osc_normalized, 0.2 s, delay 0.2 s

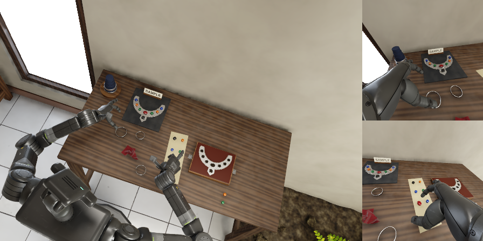R 448 -203 942, 15 39 -91, 93 -38 0, 95, tips 20 9 124, 21 84 125, 4 153 102, -10 37 59, -21 38 54. L 543 126 942, 15 -47 -87, -94 -34 2, 96, tips 24 3 124, 21 -96 125, 4 -153 102, -10 -38 59, -21 -37 55. Base. Camera -96 -307 2462, 46 8 -88, 42 -90 14

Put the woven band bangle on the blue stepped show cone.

[0.000, 0.000, 0.000, 0.000, 0.000, 0.000, -0.97, 0.000, 0.000, 0.000, 0.000, 0.000, 0.000, 0.000, 0.000, 0.000, 0.000, 0.000, 0.000, 0.000, 0.000, 0.000, -0.010, -0.030, -0.140, 0.001, 0.002, -0.014, -1.00, 0.000, 0.000, 0.000, 0.000, 0.000, 0.000, 0.000, 0.000, 0.000, 0.000, 0.000, 0.000, 0.000, 0.000, 0.000, 0.000, 0.000, 0.000]
